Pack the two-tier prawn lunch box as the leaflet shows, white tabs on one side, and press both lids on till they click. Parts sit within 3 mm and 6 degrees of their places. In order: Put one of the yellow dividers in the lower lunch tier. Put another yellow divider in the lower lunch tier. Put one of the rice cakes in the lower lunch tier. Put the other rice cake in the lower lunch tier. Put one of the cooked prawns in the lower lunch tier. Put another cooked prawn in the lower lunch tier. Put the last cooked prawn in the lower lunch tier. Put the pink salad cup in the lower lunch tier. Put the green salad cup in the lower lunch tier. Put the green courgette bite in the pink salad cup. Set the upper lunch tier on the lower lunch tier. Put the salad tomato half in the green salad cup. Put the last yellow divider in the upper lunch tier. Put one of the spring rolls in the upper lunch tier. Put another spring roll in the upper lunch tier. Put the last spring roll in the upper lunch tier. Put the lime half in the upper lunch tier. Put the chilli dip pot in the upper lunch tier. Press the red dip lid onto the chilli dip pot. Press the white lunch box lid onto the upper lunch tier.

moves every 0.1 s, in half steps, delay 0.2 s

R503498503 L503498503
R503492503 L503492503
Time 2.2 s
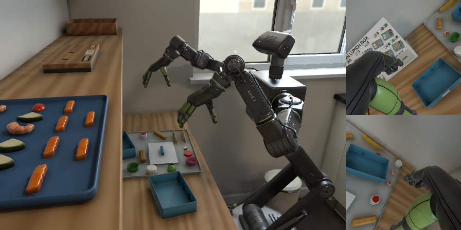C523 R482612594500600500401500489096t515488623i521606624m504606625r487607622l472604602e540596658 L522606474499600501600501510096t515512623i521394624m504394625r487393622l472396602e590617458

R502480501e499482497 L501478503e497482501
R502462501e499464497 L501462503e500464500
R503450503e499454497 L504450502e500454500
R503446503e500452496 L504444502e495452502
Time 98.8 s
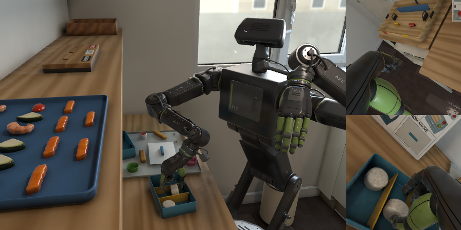C523 R501675472500600500405500469029t515516624i515577625m507544574r490540566l478539559e484619545 L575594421500600500542500591096t515512623i521394624m504394625r487393622l472396602e646587423

R487494499
R489488498
R493472504
R499458513
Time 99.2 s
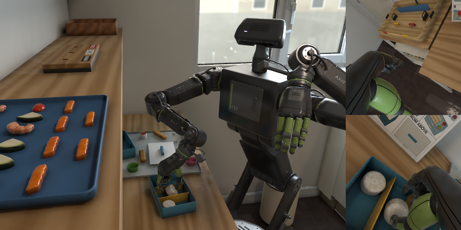C523 R498675471500600500405500468029t515516624i515577625m507544574r490540566l478539559e483617545 L575594421500600500542500591096t515512623i521394624m504394625r487393622l472396602e646587423

R504458528
R506468539
R503484531
hold
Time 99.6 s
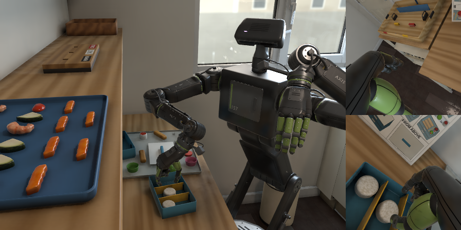C523 R498668474499600500405499468029t515516624i515577625m507544574r490540566l478539559e481615547 L575594421500600500542500591096t515512623i521394624m504394625r487393622l472396602e646587423

hold
hold
hold
hold
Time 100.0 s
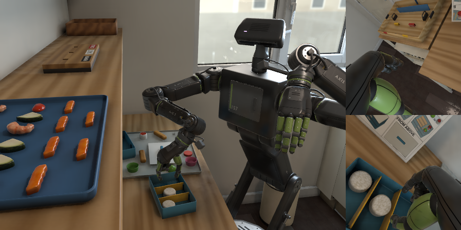C523 R498666477499600500405499468029t515516624i515577625m507544574r490540566l478539559e480614550 L575594421500600500542500591096t515512623i521394624m504394625r487393622l472396602e646587423

R499498506494494494500t500496500i500504500
R498498508487486487500
R498500511482482483500
R496502512480480480500
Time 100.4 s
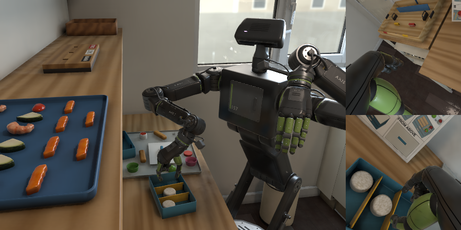C523 R498666477503600497406501465032t515515624i515579625m507544574r490540566l478539559e478615554 L575594421500600500542500591096t515512623i521394624m504394625r487393622l472396602e646587423

R496502512481478477500e482506573
R498500511482478478500
R498498508483482480500
R498498508487486482500
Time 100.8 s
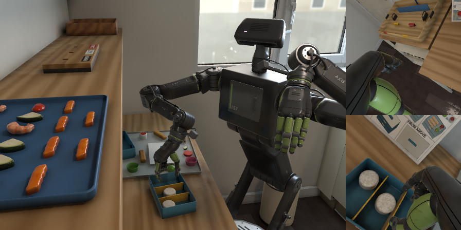C523 R498667479519597485414509450035t515513624i515581625m507544574r490540566l478539559e475616569 L575594421500600500542500591096t515512623i521394624m504394625r487393622l472396602e646587423

R499498506494492490500
R499498503
hold
hold
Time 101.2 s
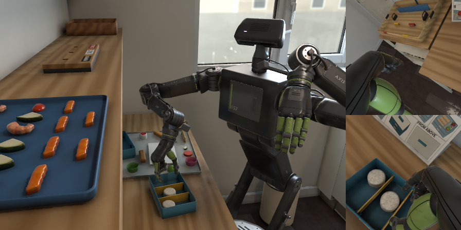C523 R498666480530593480420514442035t515513624i515581625m507544574r490540566l478539559e474617575 L575594421500600500542500591096t515512623i521394624m504394625r487393622l472396602e646587423

hold
R501518487
R503538475
R504548476
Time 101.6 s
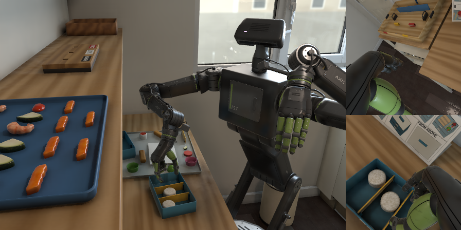C523 R498667479530593480419514442035t515513624i515581625m507544574r490540566l478539559e475618574 L575594421500600500542500591096t515512623i521394624m504394625r487393622l472396602e646587423

R503546486
R501538497
R499526503
R500512504
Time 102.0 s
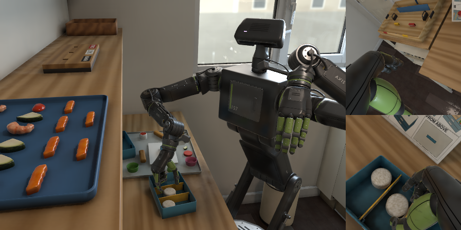C523 R499677474531593480420514442035t515513624i515581625m507544574r490540566l478539559e477624571 L575594421500600500542500591096t515512623i521394624m504394625r487393622l472396602e646587423

hold
R501500502
Rt500506500i500495500e499496498
hold
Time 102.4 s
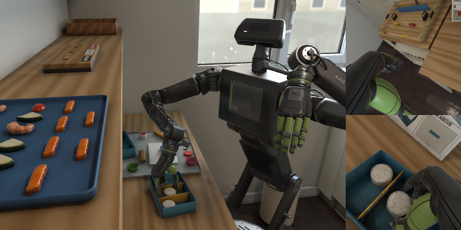C523 R499680474530593480419514442035t515513624i515581625m507544574r490540566l478539559e477625571 L575594421500600500542500591096t515512623i521394624m504394625r487393622l472396602e646587423

Ri500495500
Rt500504500i500495500
Ri500495500
Rt500500501i500499500
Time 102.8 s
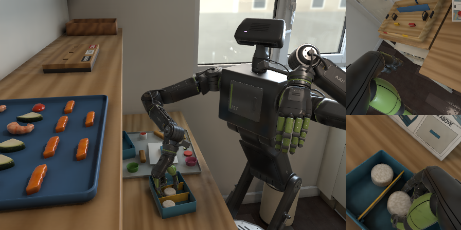C523 R499680474530593480419514442027t515518624i515575626m507544574r490540566l478539559e477625571 L575594421500600500542500591096t515512623i521394624m504394625r487393622l472396602e646587423

Rt500503500i501496500m500500498r500501498l501500499
Rm500500497l501500498
Rt500506499i500495499m500500497r500500497
Ri500494499m500500497r500500497l500500498
Rm500500497l500500498
R499496503r499501498
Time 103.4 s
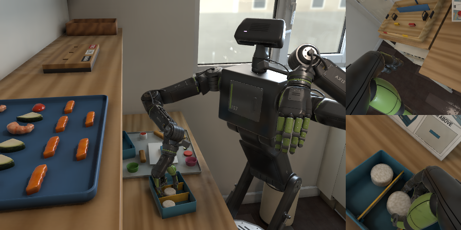C523 R499680474530593480419514442026t515519625i515575625m507544571r491540563l479539557e477625571 L575594421500600500542500591096t515512623i521394624m504394625r487393622l472396602e646587423

R499490503l500501499
R499480503
R501464502
R501450502
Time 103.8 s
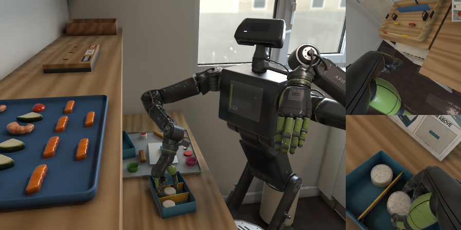C523 R499678474530593480419514442026t515519624i515575625m507544569r490541561l478540555e477624571 L575594421500600500542500591096t515512623i521394624m504394625r487393622l472396602e646587423

R502446503
R500450504e492468498
R501468502e494478499
hold
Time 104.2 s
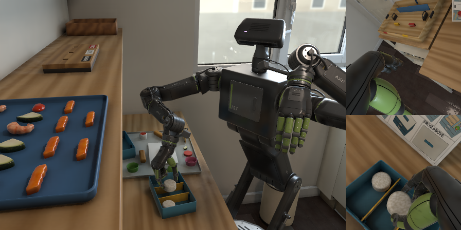C523 R499668474530593480419514442026t515519624i515575625m507544569r490541561l478540555e475618571 L575594421500600500542500591096t515512623i521394624m504394625r487393622l472396602e646587423

hold
hold
R503488493500492500500
R505480482500482500500
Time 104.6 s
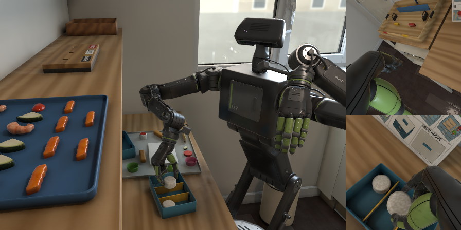C523 R499667474530593480419514442026t515519624i515575625m507544569r490541561l478540555e475618570 L575594421500600500542500591096t515512623i521394624m504394625r487393622l472396602e647587423

R508482471500474500500
R508488464497470499500
R509490461497466499500
R509492461500466500500
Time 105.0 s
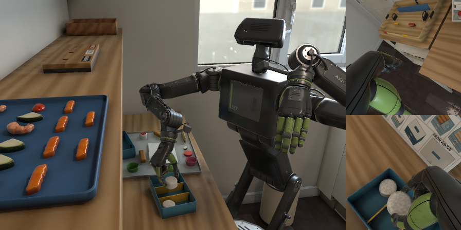C523 R501664468534593486431514429026t515519624i515575625m507544569r490541561l478540555e475616566 L575594421500600500542500591096t515512623i521394624m504394625r487393622l472396602e647587423

R509504469500474500500
R506516480498482501500
hold
R501502502500498500500
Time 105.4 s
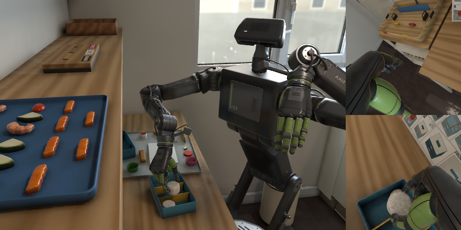C523 R502665461536593493447514416026t515519624i515575625m507544569r490541561l478540555e477616560 L575594421500600500542500591096t515512623i521394624m504394625r487393622l472396602e647587423

hold
hold
R524500501
R548504498e505502482
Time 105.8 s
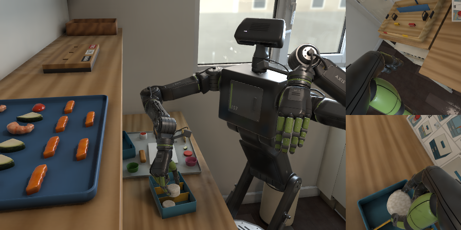C523 R502666461536593493448514416026t515519624i515575625m507544569r490541561l478540555e477616560 L575594421500600500542500591096t515512623i521394624m504394625r487393622l472396602e646587423

R550514497e507506481
R537524498
R518538503
R505544504
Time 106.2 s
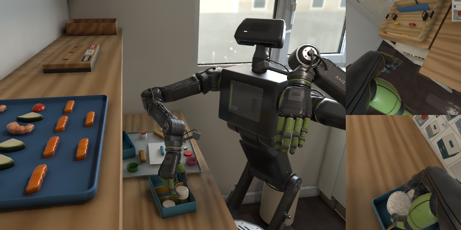C523 R511668460536593493448514416026t515519624i515575625m507544569r490541561l478540555e478617557 L575594421500600500542500591096t515512623i521394624m504394625r487393622l472396602e647587423

R499538503
R499530503
R501520502
R501514502
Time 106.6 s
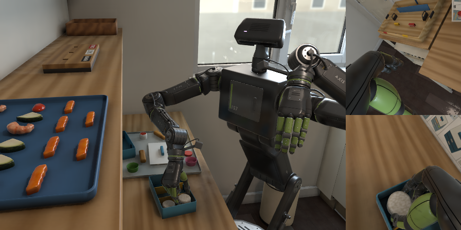C523 R512678460536593493448514416026t515519624i515575625m507544569r490541561l478540555e480623556 L575594421500600500542500591096t515512623i521394624m504394625r487393622l472396602e646587423

R499506503
hold
hold
hold
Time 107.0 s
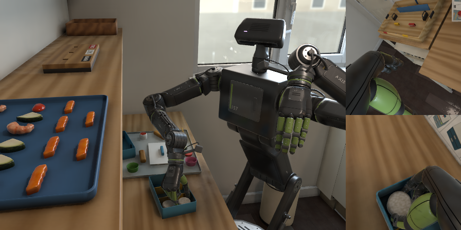C523 R512680460536593493448514416026t515519624i515574625m507544569r490541561l478540555e480624556 L575594421500600500542500591096t515512623i521394624m504394625r487393622l472396602e646587423

Rt500503500i500497500
Rt501500500i500499500
Rt500498500i500502500
hold
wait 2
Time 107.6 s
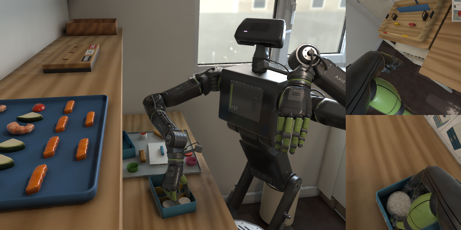C523 R512680460536593493448514416029t515517625i515577625m507544569r490541561l478540555e480624556 L575594421500600500542500591096t515512623i521394624m504394625r487393622l472396602e646587423

Rm500500502r500500502l500500501
Rm500500504l500500502
Rr500500502
Rm500500503r500500502l500500502
Rr500500502
R501482502r500500502
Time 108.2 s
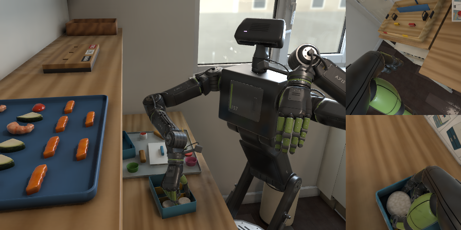C523 R512680460536593493448514416029t515517625i515577625m507544573r490541563l478540557e480624556 L575594421500600500542500591096t515512623i521394624m504394625r487393622l472396602e646587423

R501452502l501499501
R497430507498498501500t500503500i500497500r500499501e487458501
R488422515500498504500t500505499i501495499m500500498r500500499l501499499
R467438530504496510500t500502500i500498500m499500501r500500501l500499501
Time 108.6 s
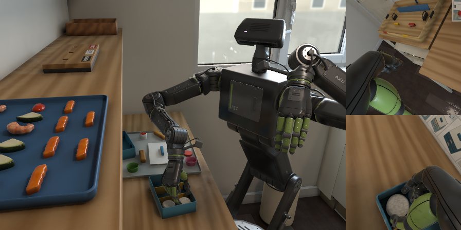C523 R512674460536593493448514416029t515517625i515577625m507544574r490541565l478540559e480622556 L575594421500600500542500591096t515512623i521394624m504394625r487393622l472396602e646587423

R439470550507494515500t500504500i500496500m500500499r500500499l500500499
R423496565507492519500t500501500i500499500m500500501r500500501l500500501
R416504570508490521500t500504499i500496499m500500499r500500499l501500499
R418506569507490522500t500501500i500501500m500500501r500500501l501500501e487480562
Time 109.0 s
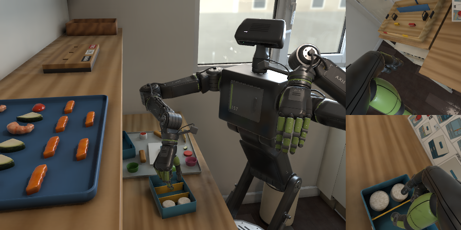C523 R500664470525597498450511414022t515521624i515572625m506543573r490540565l478539559e475613566 L575594421500600500542500591096t515512623i521394624m504394625r487393622l472396602e646587423

R420504567507492522500i500501500e490478563
R421504569508492523500t500499501l500500501
R419506570508492523500
R418506569507492522500
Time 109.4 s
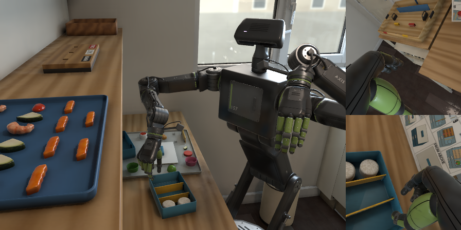C523 R481666485509600505455508411021t515522624i515572625m506543574r490540566l479539559e473609580 L575594421500600500542500591096t515512623i521394624m504394625r487393622l472396602e646587423

R418504569505490523500
R421504569505490523500e506488558
R421506569505492523500
R418504569503492524500
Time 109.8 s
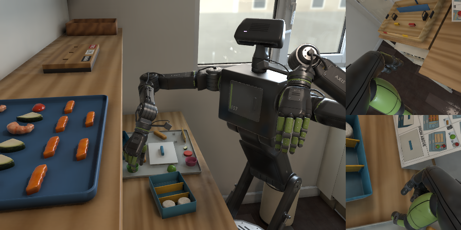C523 R465667498493599509459505409021t515522625i515572625m506543574r490540566l479539560e473608590 L575594421500600500542500591096t515512623i521394624m504394625r487393622l472396602e646587423

R419508570505492523500
R427506565504492521500
R438504556503494519500
R456502539501496513500
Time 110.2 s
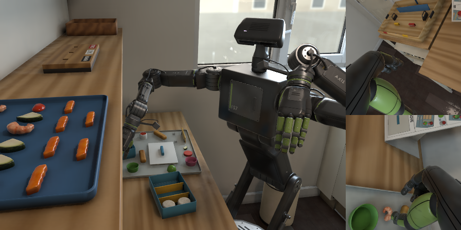C523 R446669512475596511465502406021t515522625i515572625m506543574r490540566l479539560e475607603 L575594421500600500542500591096t515512623i521394624m504394625r487393622l472396602e647587423

R483500518
R498498504
hold
hold
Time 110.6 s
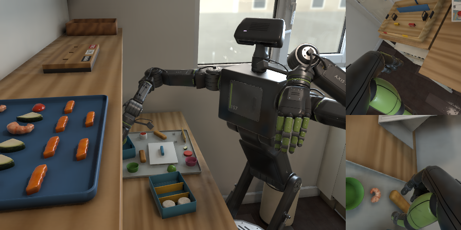C523 R438669519468594511467500406021t515522625i515572625m506543574r490540566l479539560e478607609 L575594422500600500542500591096t515512623i521394624m504394625r487393622l472396602e647587423

hold
hold
R502498499
hold
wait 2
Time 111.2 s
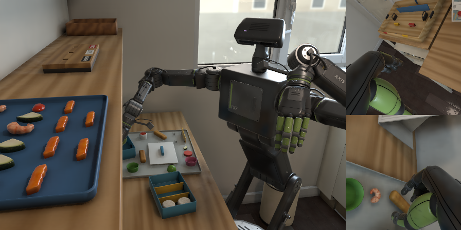C523 R438669519468594511467500406021t515522625i515572625m506543574r490540566l479539560e477607609 L575594422500600500542500591096t515512623i521394624m504394625r487393622l472396602e647587423

R520520490
R533544481501498502500e494516480
R528554485e494516480
R516550492500498500500
R508540497
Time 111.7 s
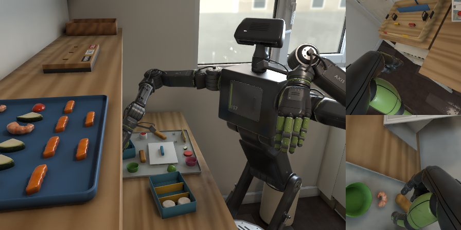C523 R442676516467594511468500405021t515522625i515572625m506543574r490540566l479539560e477609606 L575594422500600500542500591096t515512623i521394624m504394625r487393622l472396602e646587423

R504526502
R501512502
R501502502
hold
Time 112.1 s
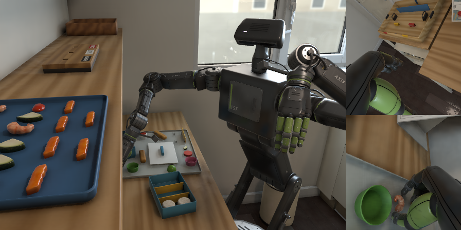C523 R444683515468594511468500405021t515522625i515572625m507543574r490540566l479539560e476612605 L575594422500600500542500591096t515512623i521394624m504394625r487393622l472396602e646587423

hold
R499498503t501500499
R498498501
hold
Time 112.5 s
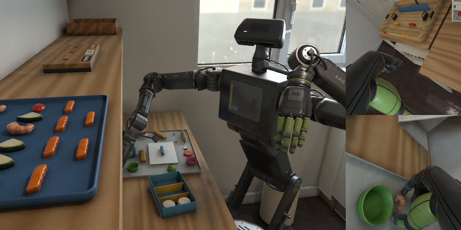C523 R444684515468594511468500405021t515522625i515572625m506543574r490540566l479539560e476612605 L575594421500600500542500591096t515512623i521394624m504394625r487393622l472396602e646587423

Rt500501500
Rt500504500i500497500m500500499r500500499l500500499
Rm500500497r500500497l500500497
hold
Rt500497500i500502500m500500502r500500501l500500501
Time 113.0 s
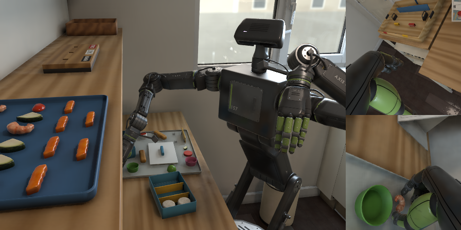C523 R443684515468594511468500405018t515524624i515571625m507543573r490540565l478539559e476612605 L575594421500600500542500591096t515512623i521394624m504394625r487393622l472396602e646587423

Rt500503501i500497501r500500503
Rt500503501
hold
Rt500501500i500496500
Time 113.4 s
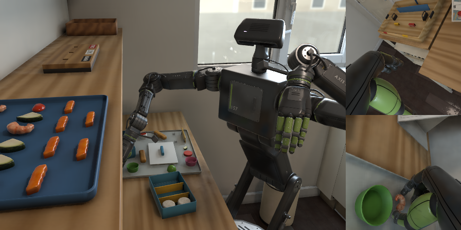C523 R443683515468594511468500405017t515525624i515570626m507543574r490540566l478539559e476612605 L575594421500600500542500591096t515512623i521394624m504394625r487393622l472396602e646587423

Rt500505498i500494498m500500499r500500499l501500499
Rm500500497r500500497l501500498
Rt500507499i500494499l501500497
Rm500500497r500500497
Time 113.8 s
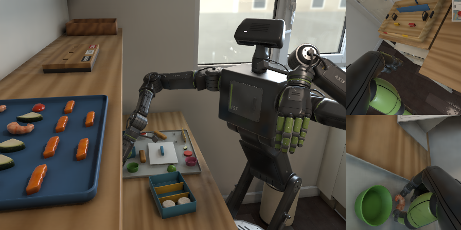C523 R443684515468594511468500405014t515526624i515567625m507543573r490540565l479539558e476612605 L575594421500600500542500591096t515512623i521394624m504394625r487393622l472396602e646587423

Rm500500497r500501497l500501498
Ri501494499
hold
hold
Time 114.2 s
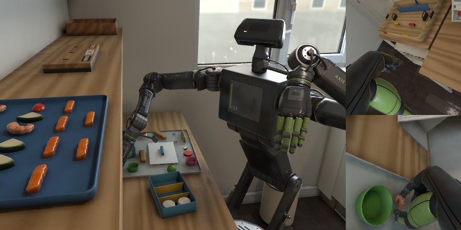C523 R443683515468594511468500405013t515527625i515567626m507544569r490541561l479540556e476612605 L575594421500600500542500591096t515512623i521394624m504394625r487393622l472396602e646587423

hold
R501494502
R501486502t501505499i501495499
R501472502
R501460502
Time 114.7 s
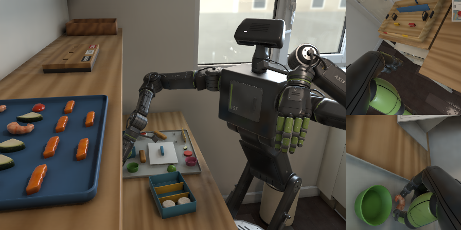C523 R443682515468594511468500405013t515527625i515567626m507544569r490541561l479540555e476612605 L575594421500600500542500591096t515512623i521394624m504394625r487393622l472396602e646587423

R501454502
R503458501r500500501
R503472501i500496499m500500501
Rl500500501
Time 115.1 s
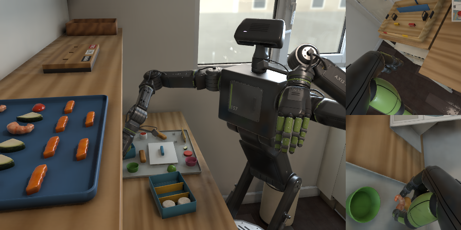C523 R444674515467594511469500405013t515527625i515567626m507544569r490541561l479540555e477609606 L575594422500600500542500591096t515512623i521394624m504394625r487393622l472396602e646587423

hold
hold
R507476496500496500500
R514458489502488499500
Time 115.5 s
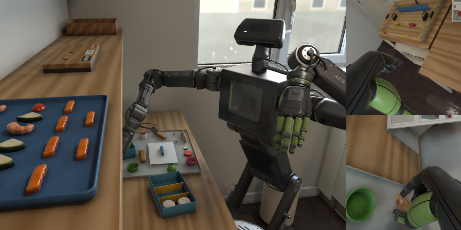C523 R443673515468594511468500405014t515527625i515567626m507543570r490541562l478540556e477608607 L575594421500600500542500591096t515512623i521394624m504394625r487393622l472396602e646587423

R527468478502478499500
R539488468504470500500
R544496465504468500500e492490477
R543496463504466500500
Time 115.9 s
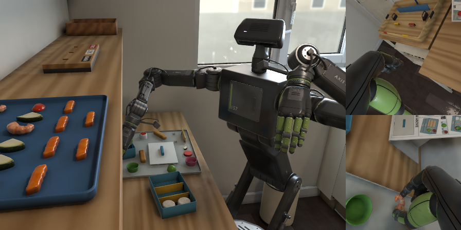C523 R449667511466594508483502401014t515527625i515567626m507543570r490541562l478540556e476606605 L575594422500600500542500591096t515512623i521394624m504394625r487393622l472396602e646587423

R543496463504466500500
R544498465504466500500
R544496465504466500500
R542496466506466501500
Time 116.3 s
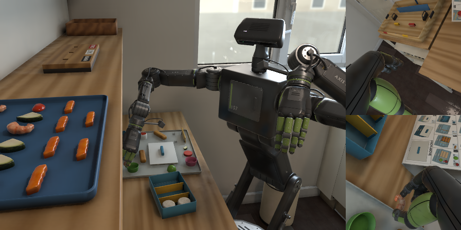C523 R458667502465594502509506401014t515527625i515567626m507543570r490541562l478540556e474604599 L575594421500600500542500591096t515512623i521394624m504394625r487393622l472396602e647587423

R542498466506466501500
R544498465504466500500
R544496465503466501500e495492458
R542496466504466502500
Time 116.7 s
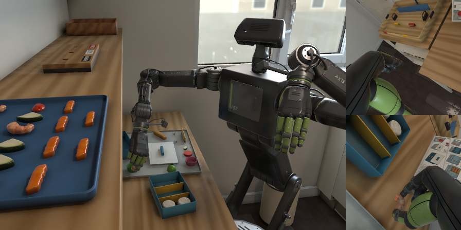C523 R466667495465594498531510406014t515527625i515567626m507543570r490541562l478540556e473604593 L575594421500600500542500591096t515512623i521394624m504394625r487393622l472396602e647587423

R542496466505466504500
R542496466504466502500
R542498466504466502500
R542498466504466502500
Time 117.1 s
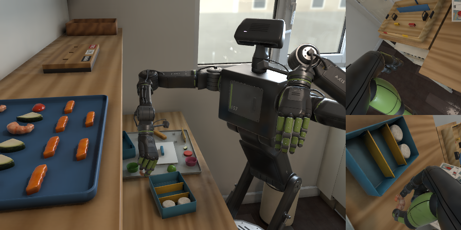C523 R477666485465593491557514419014t515527625i515567626m507543570r490541562l478540556e472603582 L575594421500600500542500591096t515512623i521394624m504394625r487393622l472396602e646587423

R544496465504466502500
R542496466503466505500
R542496466503466505500
R539500468502468503500e509500447
